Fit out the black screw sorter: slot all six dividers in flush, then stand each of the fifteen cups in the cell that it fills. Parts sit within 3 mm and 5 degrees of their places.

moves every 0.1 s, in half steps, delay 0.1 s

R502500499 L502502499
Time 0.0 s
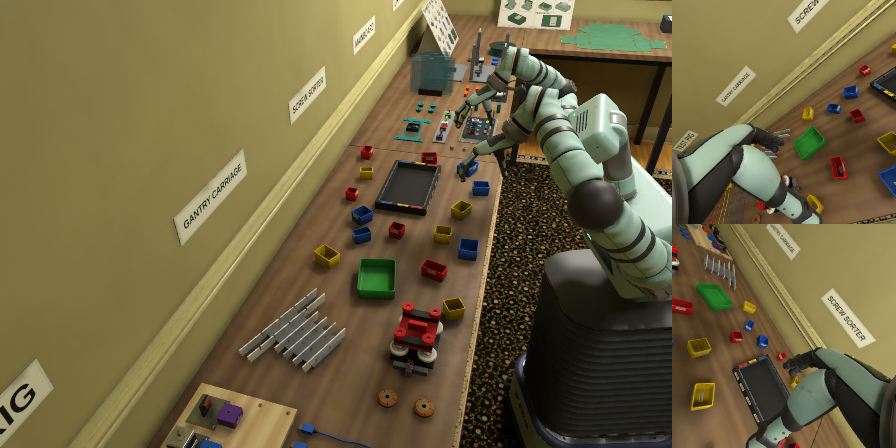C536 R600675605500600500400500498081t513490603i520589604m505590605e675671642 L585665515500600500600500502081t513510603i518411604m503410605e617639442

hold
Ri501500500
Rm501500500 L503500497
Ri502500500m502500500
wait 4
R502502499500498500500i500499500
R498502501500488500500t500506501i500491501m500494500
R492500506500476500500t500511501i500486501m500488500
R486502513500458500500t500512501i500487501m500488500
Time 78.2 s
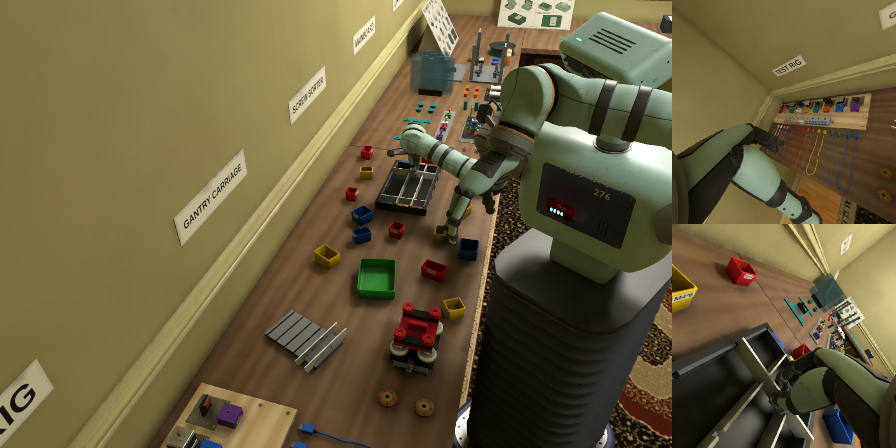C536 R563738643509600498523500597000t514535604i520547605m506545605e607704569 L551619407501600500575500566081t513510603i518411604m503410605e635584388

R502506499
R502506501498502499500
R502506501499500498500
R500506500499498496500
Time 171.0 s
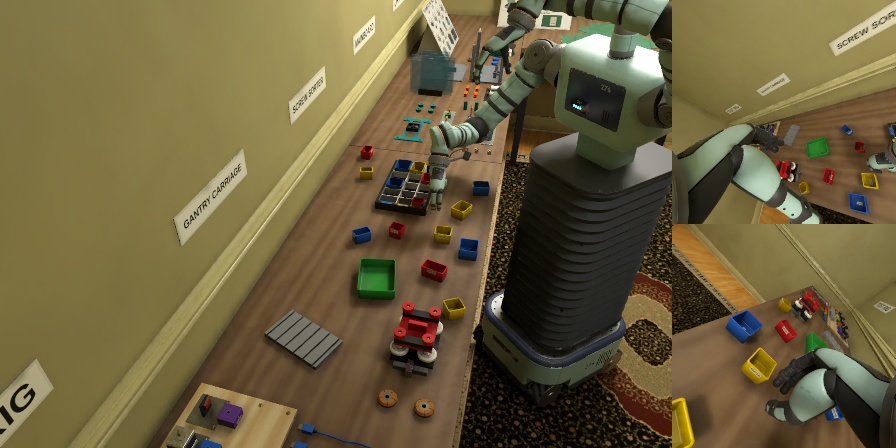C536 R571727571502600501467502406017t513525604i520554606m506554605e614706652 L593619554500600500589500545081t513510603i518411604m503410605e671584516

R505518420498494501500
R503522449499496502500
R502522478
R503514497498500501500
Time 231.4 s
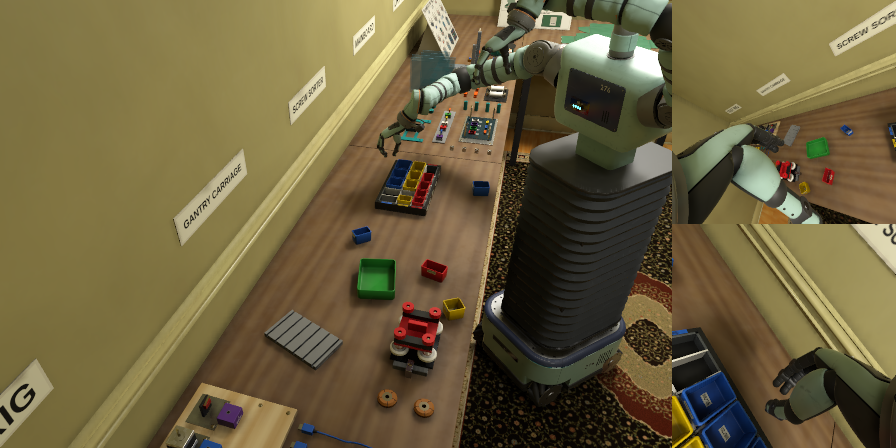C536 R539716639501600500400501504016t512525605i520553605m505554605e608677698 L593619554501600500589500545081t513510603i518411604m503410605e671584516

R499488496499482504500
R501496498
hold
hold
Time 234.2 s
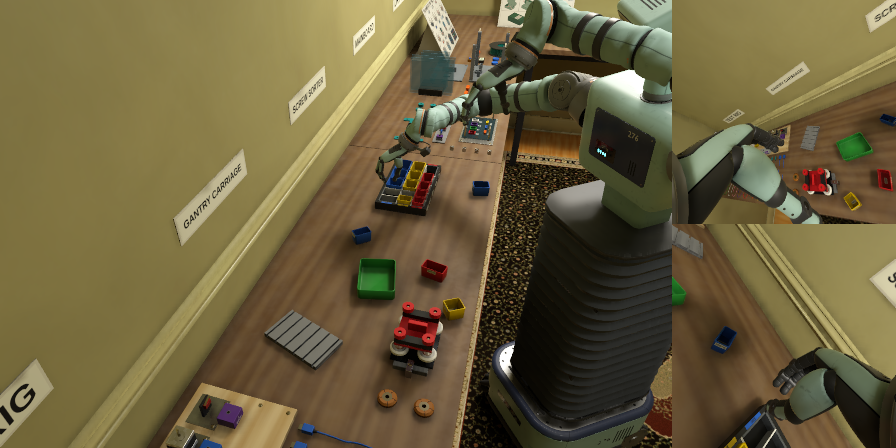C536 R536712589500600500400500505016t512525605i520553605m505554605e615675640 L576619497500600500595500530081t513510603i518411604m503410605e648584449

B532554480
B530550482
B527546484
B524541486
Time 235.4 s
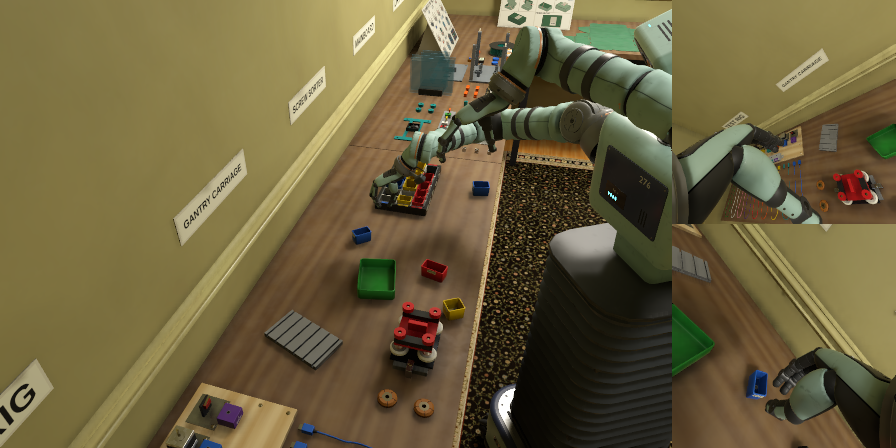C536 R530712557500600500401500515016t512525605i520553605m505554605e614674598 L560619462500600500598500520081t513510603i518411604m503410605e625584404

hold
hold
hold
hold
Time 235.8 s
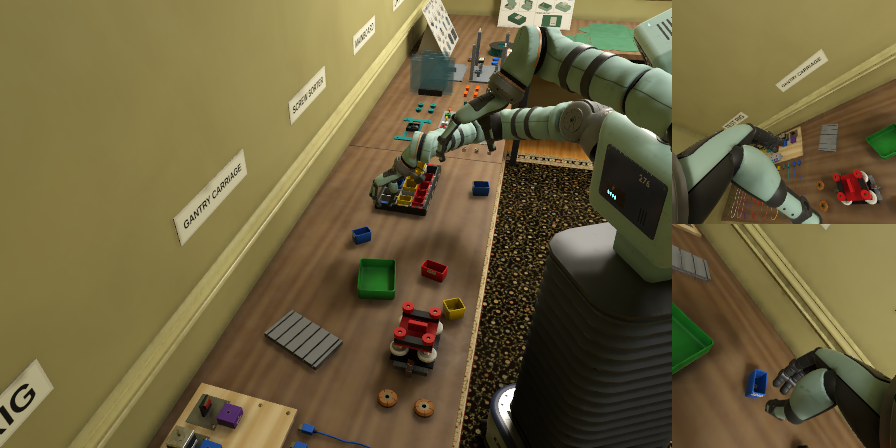C536 R530712558500600500401500515016t512525605i520553605m505554605e613675598 L560619462500600500598500520081t513510603i518411604m503410605e625584404

hold
hold
hold
R486510498500490500500
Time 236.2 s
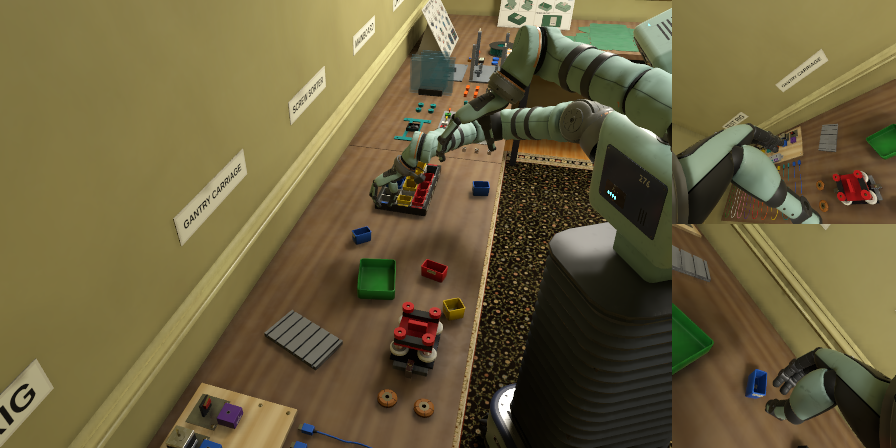C536 R530712558500600500401500515016t512525605i520553605m505554605e614674598 L560619462500600499598500520081t513510603i518411604m503410605e625584404

R465524498500476500500
R440542499500458500500
R421556498500444500500
R421562498499444502500
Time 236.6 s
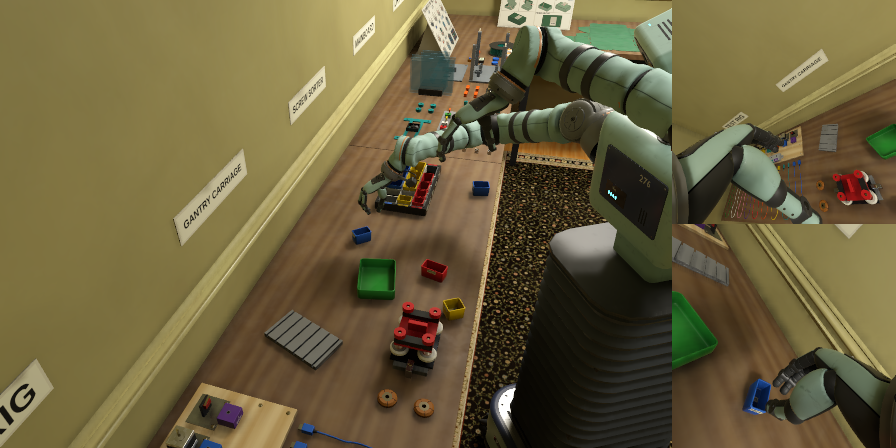C536 R520719558501600500400501491016t512525605i520553605m505554605e610677595 L560619462500600500598500520081t513510603i518411604m503410605e625584404

R436560498501454504500
R463546499501472504500
R486530498501488502500
R499516498
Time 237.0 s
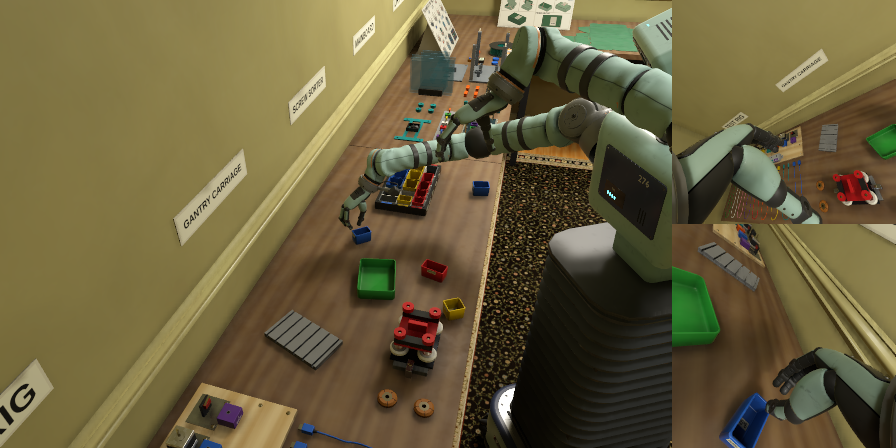C536 R507730558500600500407500463016t512525605i520553605m505554605e600681584 L560619462500600500598500520081t513510603i518411604m503410605e625584404

hold
R502500499500500500500
R502500499
hold
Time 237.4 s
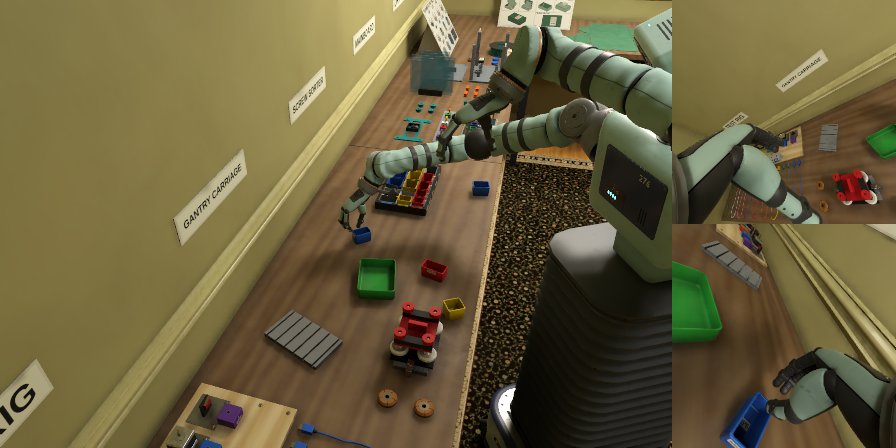C536 R507732558500600500407500463016t512525605i520553605m505554605e600681582 L560619462500600500598500520081t513510603i518411604m503410605e625584404

hold
hold
hold
R501498498
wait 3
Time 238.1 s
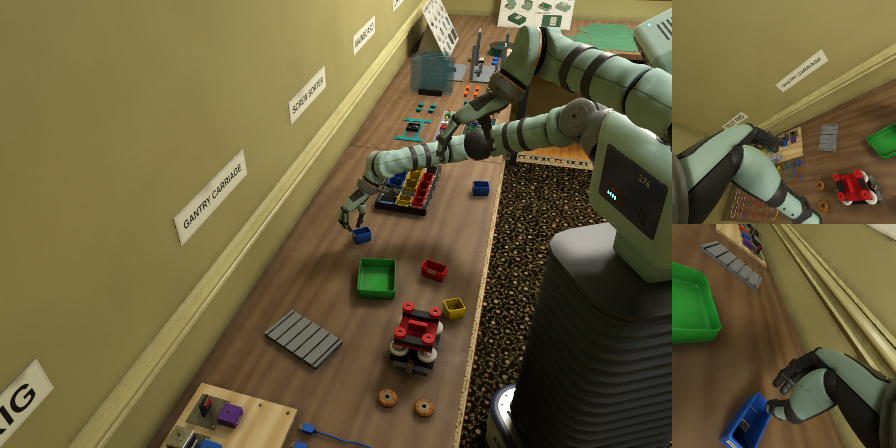C536 R507731558500600500407500463016t512525605i520553605m505554605e599681582 L560619462500600500598500520081t513510603i518411604m503410605e625584404

R502508499
R502516499
R504524499
R504528499t500504500i500497500m500497500
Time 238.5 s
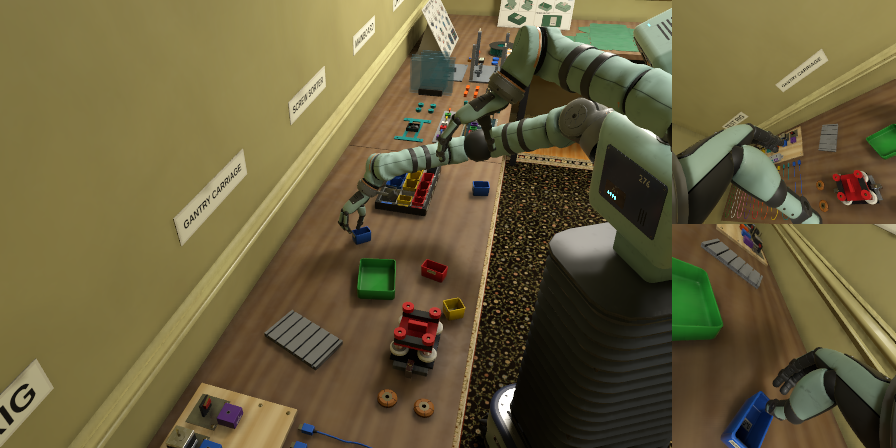C536 R507734558500600500407500463016t512525605i520553605m505554605e599682581 L560619462500600500598500520081t513510603i518411604m503410605e625584404

R502524499t500506500i500495500m500495500
R502518499t500506500i500494500
R502510499t500506500i500494500m500495500
R502504499t500506500i500494500m500495500
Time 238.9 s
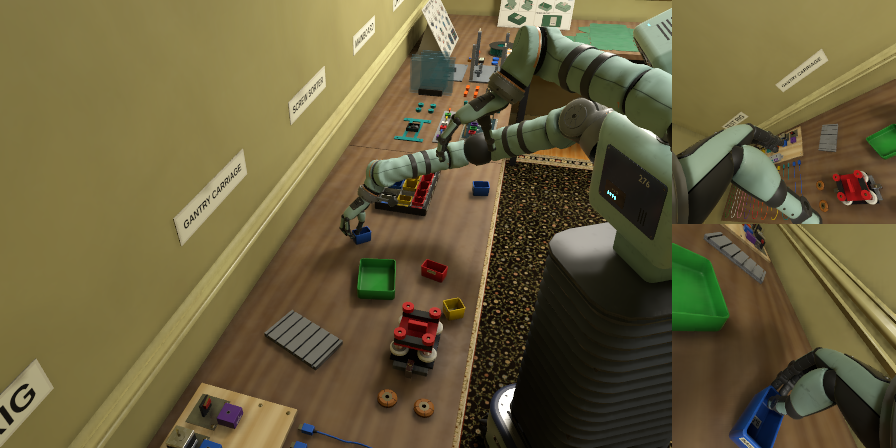C536 R507739558500600500407500463006t513531605i520548606m505549605e599684580 L560619462500600500598500520081t513510603i518411604m503410605e625584404

Rt500506500i500494500m500495500
Rt500501499i500498499m500495500
Rt501505498i499496498m500499499
R502500499t501510496i498495498m499498498
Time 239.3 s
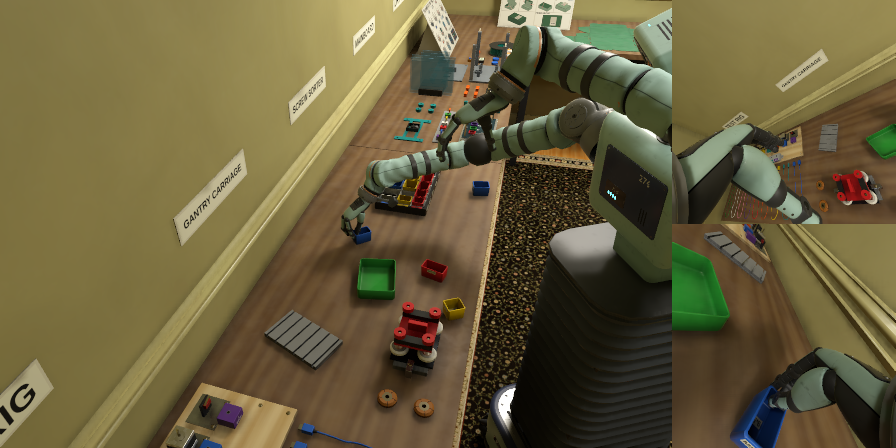C536 R507739558500600500407500463000t512532605i520545606m506545606e599684580 L560619462500600500598500520081t513510603i518411604m503410605e625584404

R502496499t501515495i498494498m499497497
R502486499t501513495m499495497
R502474499
R502454499
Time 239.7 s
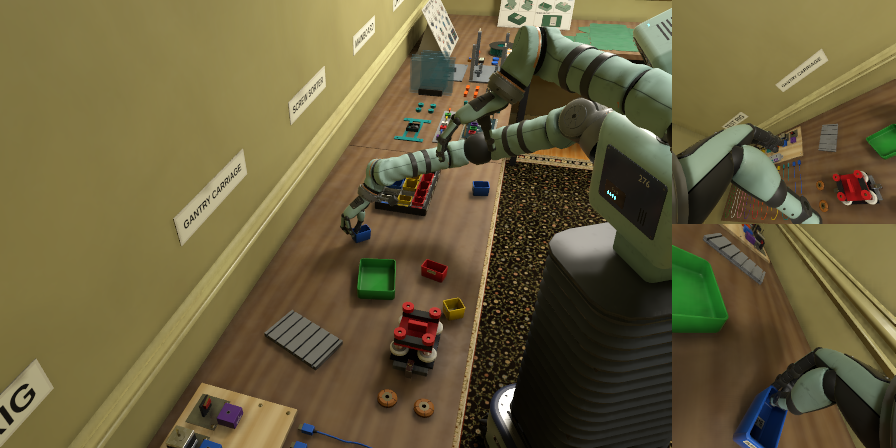C536 R507737558500600500407500463000t512534605i520545606m505546605e600684580 L560619462500600500598500520081t513510603i518411604m503410605e625584404

R505440504
R513442520498508499500
R523452542498518499500
R536472569500530500500
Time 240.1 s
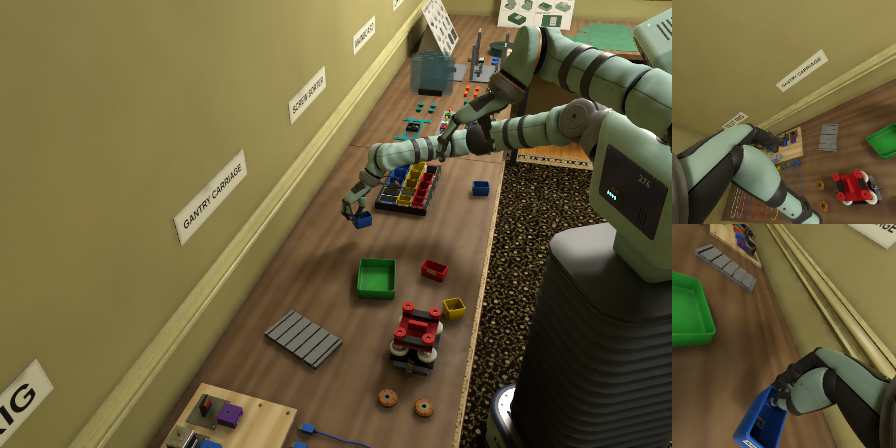C536 R509725561500600500406500467000t512534604i520545606m505546605e601679585 L560619462500600500598500520081t513510603i518411604m503410605e625584404

R545488588500538500500
R552496601500544500500
R556500608500546500500
R555500610500546500500
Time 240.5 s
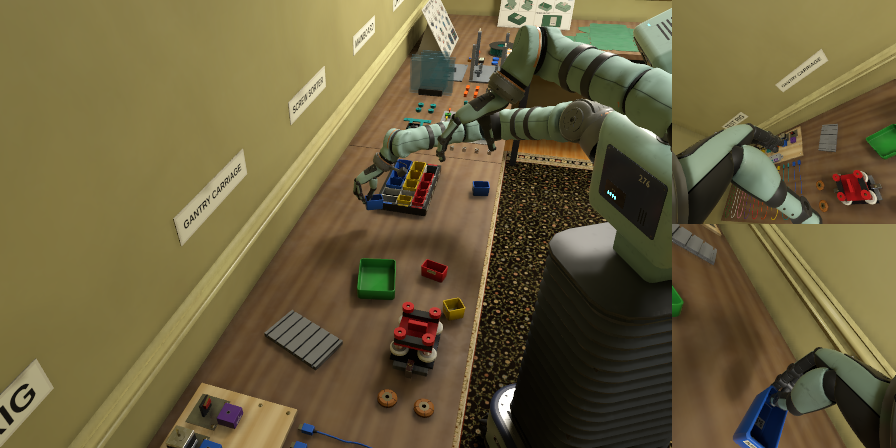C536 R519722582500600499400500497000t512534604i520545606m505546605e612674598 L560619462500600500598500520081t513510603i518411604m503410605e625584404

R554500606500546500500
R545508586500538500500
R533516564502528499500
R518520537502518499500
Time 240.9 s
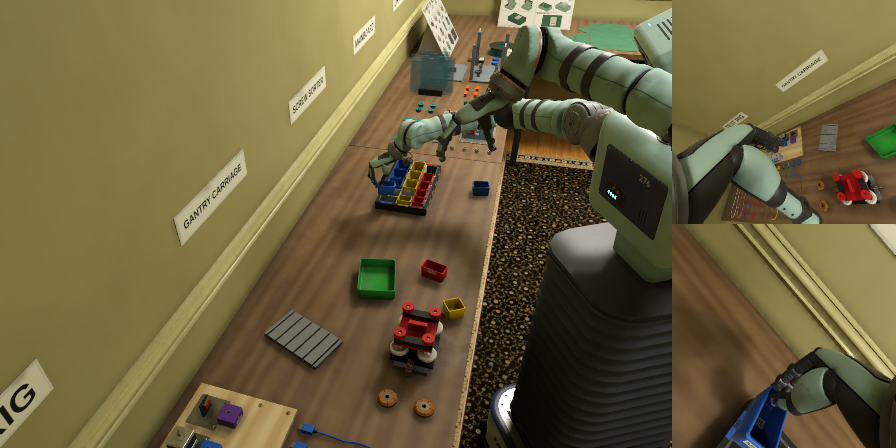C536 R529723603499600499404500527000t512534604i520545606m505546605e624669606 L560619462500600500598500520081t513510603i518411604m503410605e625584404

R508520515
R505512504500502500500
hold
hold
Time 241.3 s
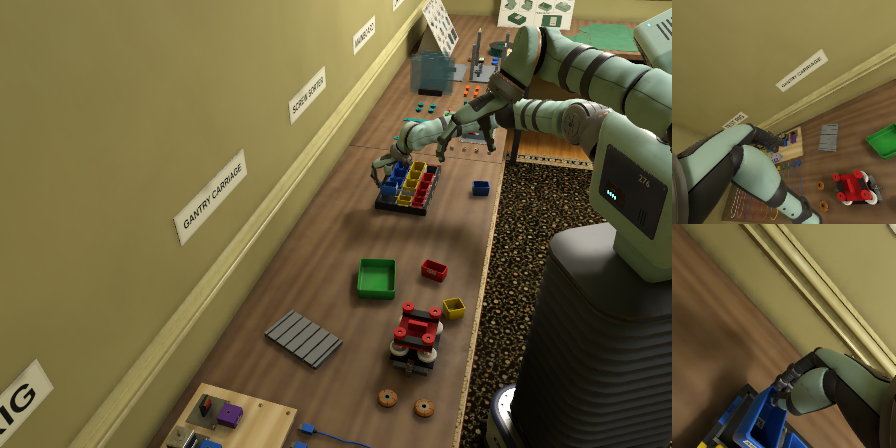C536 R531727607500600499406500533000t512534604i520545606m505546605e626670606 L560619462500600500598500520081t513510603i518411604m503410605e625584404

R501506496498504499500
R501512496496508499500
R501516498496506499500
R501518498
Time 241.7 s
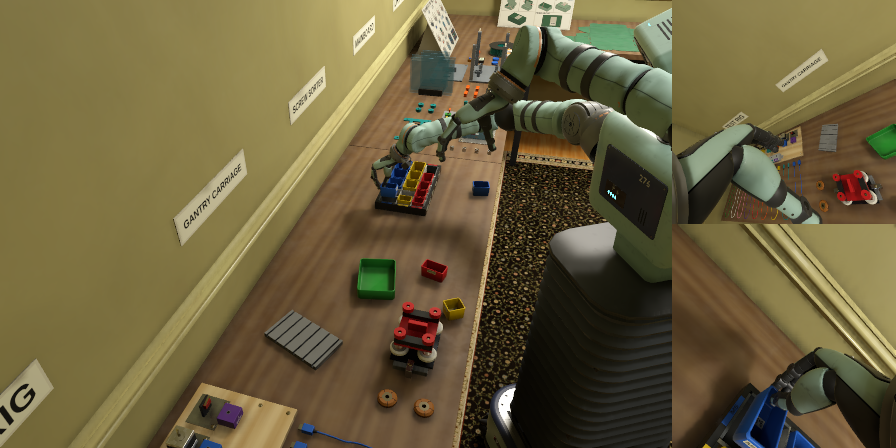C536 R531728607500600498407501537000t512534604i520545606m505546605e626671606 L560619462500600500598500520081t513510603i518411604m503410605e625584404

R502516499
R502512499
R502512499
R502512499
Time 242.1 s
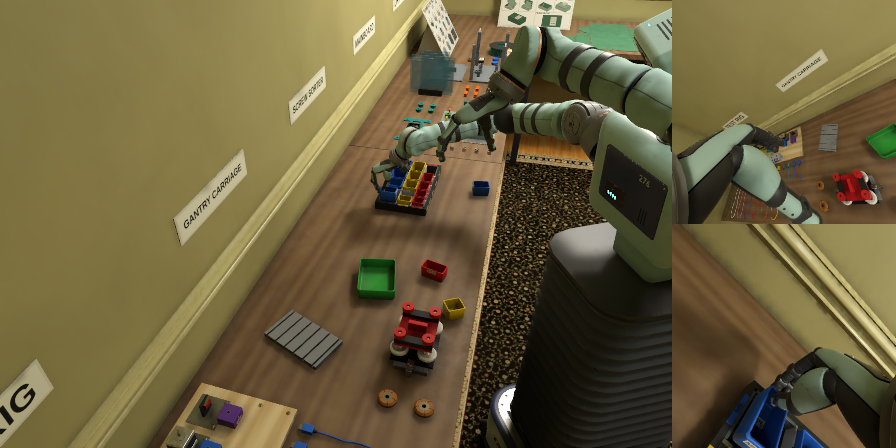C536 R531732607500600497407501537000t512534604i520545606m505546605e625673605 L560619462500600500598500520081t513510603i518411604m503410605e625584404

hold
hold
hold
R502504499
R502508499
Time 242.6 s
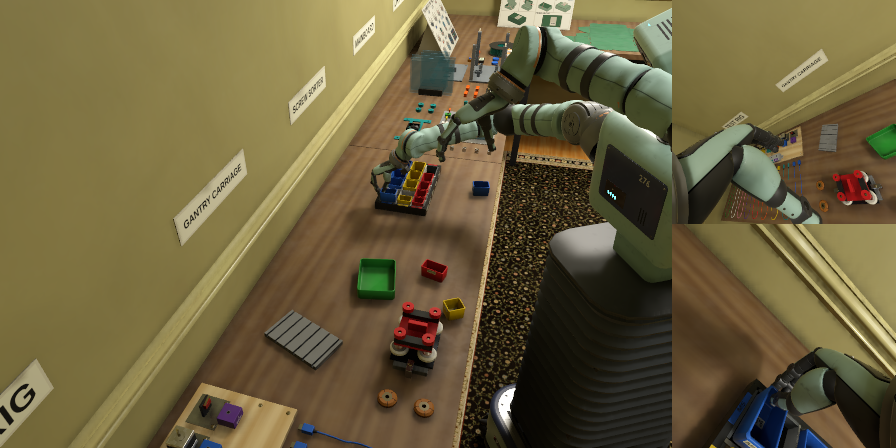C536 R531733607500600497407501537000t512534604i520545606m505546605e625674605 L560619462500600500598500520081t513510603i518411604m503410605e625584404

R502514499
R502518499t501508497i499495498m500496498
R502516499t500503499i500498499m500499499
R502510499t500499500i500501500m500501500
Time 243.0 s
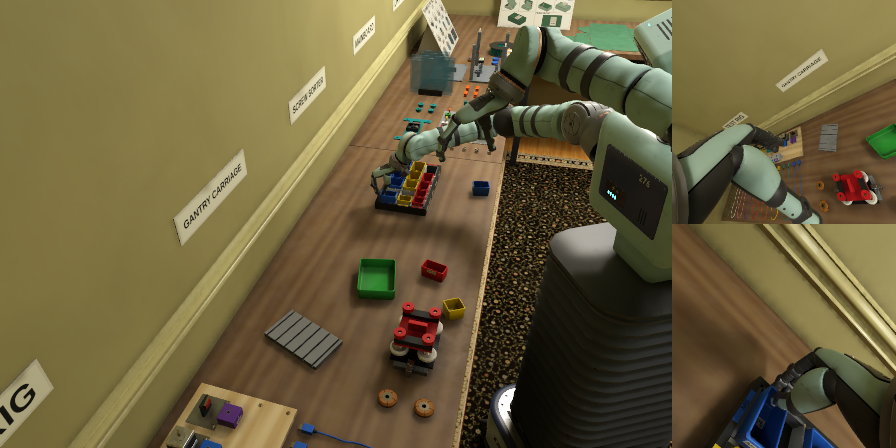C536 R531736607500600497407501537000t512534604i520545606m505546605e625675604 L560619462500600500598500520081t513510603i518411604m503410605e625584404

R502504499t500499500i500502500m500502500
Rt500499500i500503500m500502500
Rt500498499i500504500m500503500
Rt500495499i500508500m500506500
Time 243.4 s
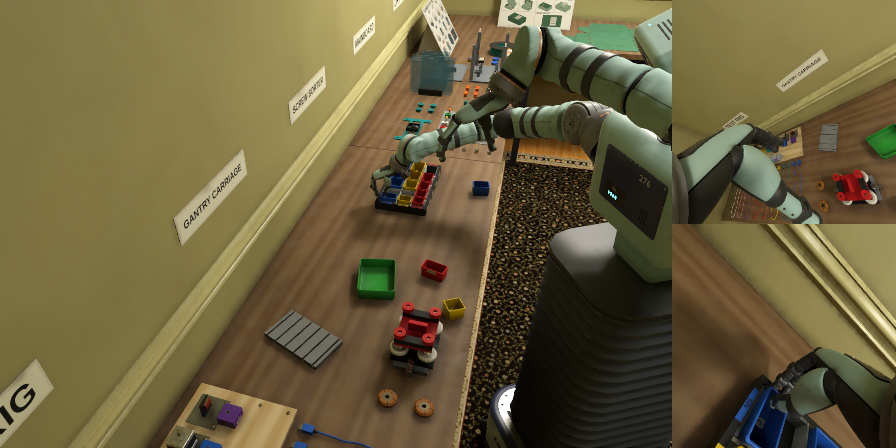C536 R531737607500600497407501537002t512532605i520546605m505548605e625676603 L560619462500600500598500520081t513510603i518411604m503410605e625584404

Rt501493500i500510500m500506500
Ri500510500m500506500
R501490498i500507500m501505501
R501476498t500499500i500503500
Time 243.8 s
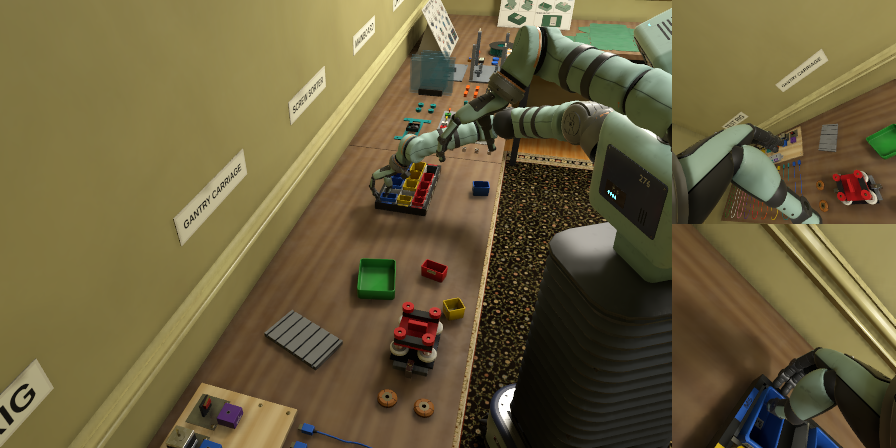C536 R531737607500600497407501537016t512526604i520554605m505554604e625676603 L560619462500600500598500520081t513510603i518411604m503410605e625584404

R505462491499502502500i500498500m500500501
R508454479i500496500m500497500
R515460455502502501500
R523476428502504499500
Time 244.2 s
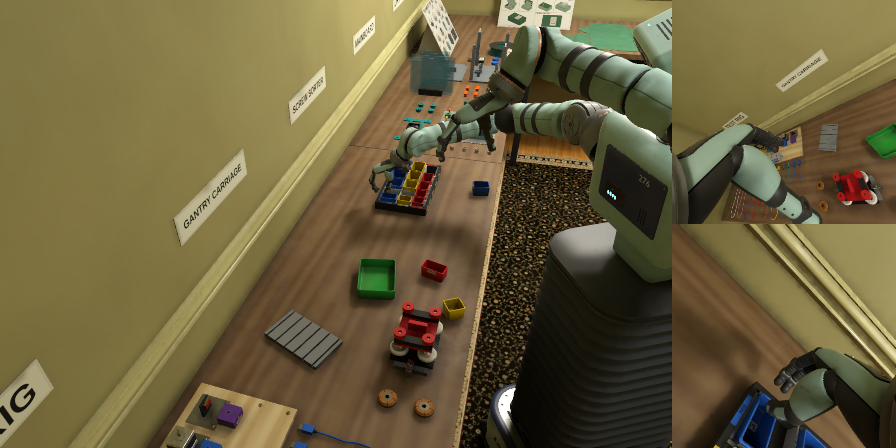C536 R531729605499600497407501538018t512525604i520555605m505555606e626672606 L560619462500600500598500520081t513510603i518411604m503410605e625584404

R529490402501506498500
R532498384500508500500
R536502379500508500500
R536504377500508500500
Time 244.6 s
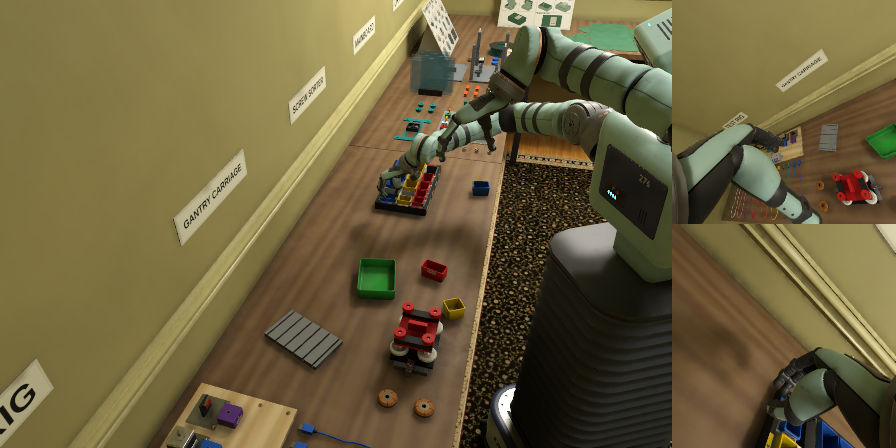C536 R537726584500600498409500542016t512525604i520554605m506554605e627674605 L560619462500600500598500520081t513510603i518411604m503410605e625584404

R535504381500506500500
R533502387501506498500
R533502389501506498500
R530502390500506500500
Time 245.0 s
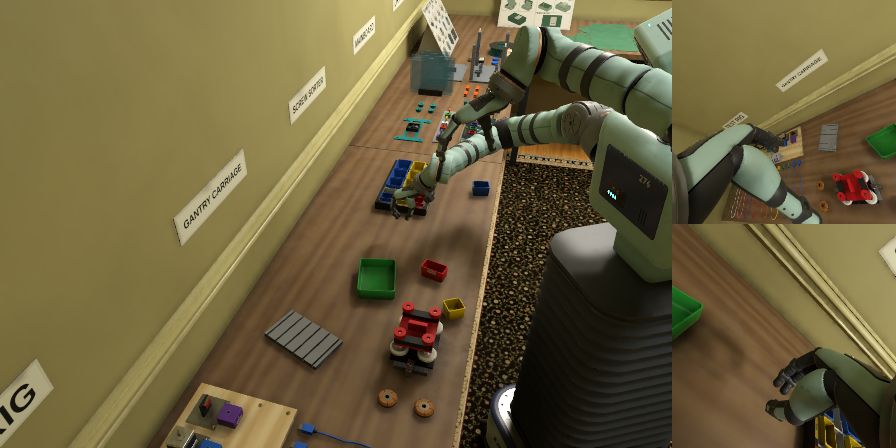C536 R544727559499600499412500547016t512525604i520554605m506554605e622684598 L560619462500600500598500520081t513510603i518411604m503410605e625584404

R533504387500508500500
R534504383501508498500
R530510398502506499500
R523518421502504501500
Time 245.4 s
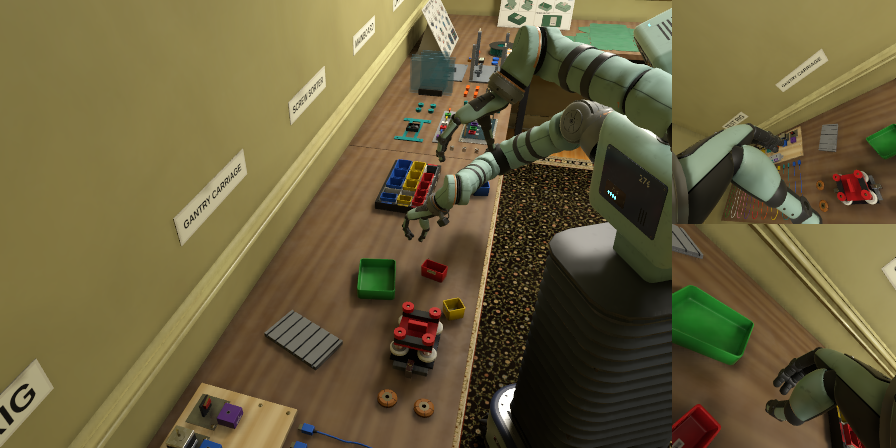C536 R551727533500600499415500552016t512525604i520554605m506554605e615697581 L560619462500600499598500520081t513510603i518411604m503410605e625584404

R516522453
R508522481500502500500
R504514495
hold
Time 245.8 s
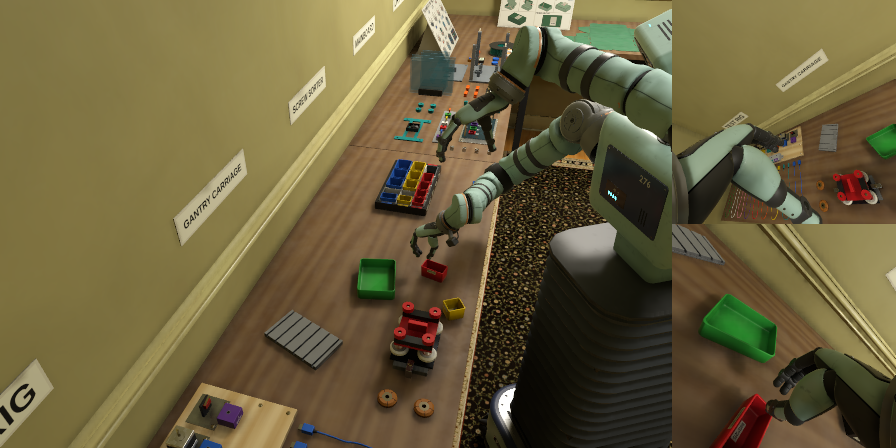C536 R554731522500600500416499554016t512525604i520554605m506554605e614704571 L560619462500600500598500520081t513510603i518411604m503410605e625584404

R502502501
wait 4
R502502501
hold
hold
